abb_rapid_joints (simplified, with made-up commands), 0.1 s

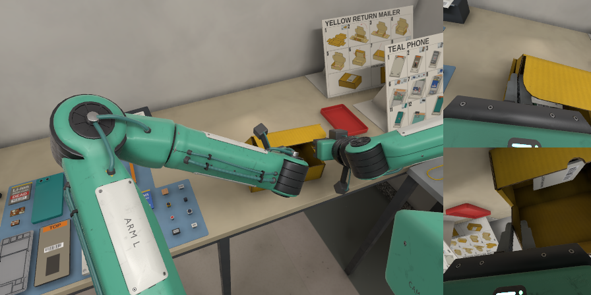R joints 127 33 -126 128 -137 66 112, 606 -124 130, 84 4 -54, -2 100 5, 15. L joints 123 21 -118 124 52 -82 121, 587 68 129, 84 12 -54, 17 -98 5, 2. Torso joints 453. Base. Camera 63 209 687, 71 -7 -70, -13 -99 -3
T_ROB_R: MoveAbsJ [127.0,33.1,-125.8,127.6,-136.7,65.6,112.0], v10, fine, tool0;
T_ROB_R: g_MoveTo 15.1;
T_ROB_L: MoveAbsJ [122.9,20.6,-118.1,124.0,51.9,-82.0,121.5], v10, fine, tool0;
T_ROB_L: g_MoveTo 1.9;
Set_torso [453.0];
Set_base [0.0,0.0,0.0];

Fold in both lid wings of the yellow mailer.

T_ROB_R: MoveAbsJ [126.4,33.2,-125.6,128.2,-138.2,66.6,113.2], v30, fine, tool0;
T_ROB_R: g_MoveTo 16.3;
T_ROB_L: MoveAbsJ [122.6,20.3,-118.3,124.3,51.2,-82.6,122.3], v20, fine, tool0;
T_ROB_L: g_MoveTo 0.0;
